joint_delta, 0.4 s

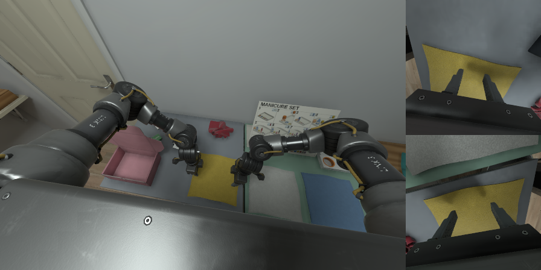R joints 68 22 -116 109 -54 -29 82, 360 -125 59, 0 14 -99, -100 5 0, 77. L joints 75 11 -126 104 -47 -23 84, 370 77 59, -1 -14 -99, 100 -5 0, 46. Torso joints 901. Base. Head 8 56. Camera 120 10 784, 55 8 -83, 14 -99 0

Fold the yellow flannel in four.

R475499483459542497455469 L452504518455501485457500 B500500500 E500500
